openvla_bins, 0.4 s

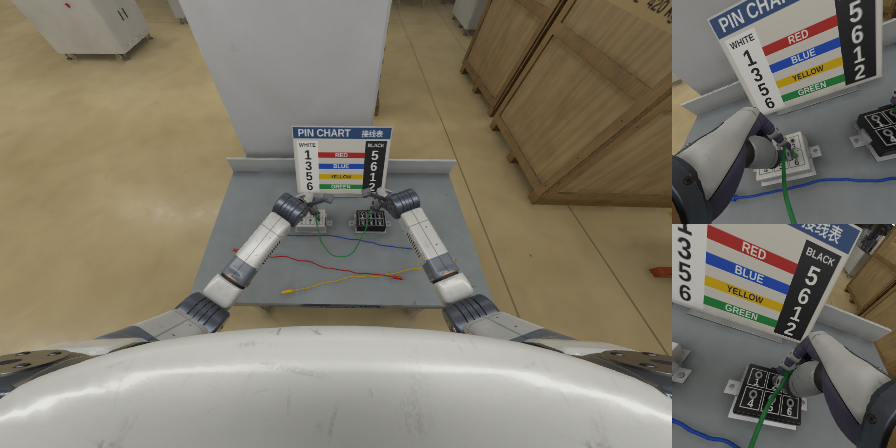R 136 -57 836, -28 46 84, 18 -83 52, 0, tips 15 36 125, 16 55 127, 7 43 69, -10 41 62, -22 40 56. L -70 -38 804, 27 47 84, 16 84 -52, 0, tips 13 -39 126, 16 -54 126, 6 -44 65, -10 -42 59, -22 -41 53. Base. Head 0 58. Camera 750, 0 -53 -85

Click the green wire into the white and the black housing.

128 128 128 128 128 128 42 128 126 128 128 129 128 127 128 130 128 128 129 127 128 129 128 128 128 128 128 128 0 128 128 128 128 128 129 128 128 128 128 128 128 128 128 128 128 128 128 128 128
